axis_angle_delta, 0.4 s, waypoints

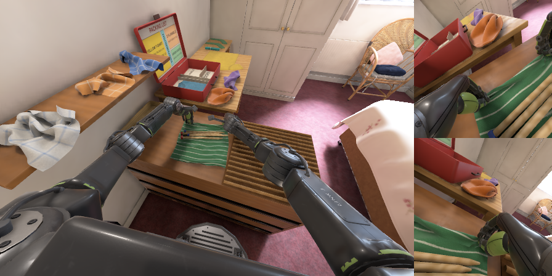R 706 39 716, 25 18 -95, 97 -10 24, 0, tips 15 45 122, 21 57 125, 4 55 124, -13 53 122, -28 55 110. L 684 245 722, -4 -11 -99, -100 5 3, 0, tips 13 -49 123, 22 -51 126, 4 -51 126, -12 -49 122, -27 -51 109. Base. Head 12 50. Camera 100 18 1313, 63 13 -77, 21 -98 0

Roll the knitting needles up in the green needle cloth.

right rotation: -0.38 -0.76 -0.53 0.1; gripper: 1.5; thumb: 0.0 -1.4 0.3; index: 0.0 0.5 0.0; middle: 0.0 0.7 0.2; ring: 0.0 1.0 0.0; little: 0.0 1.0 0.0
left thumb: 0.1 0.3 -0.1; index: -0.1 0.1 -0.1; middle: 0.0 0.0 -0.1; ring: 0.0 -0.2 0.0; little: 0.0 -0.2 0.0
base: 0.0 0.0 0.0
head: -0.1 0.0
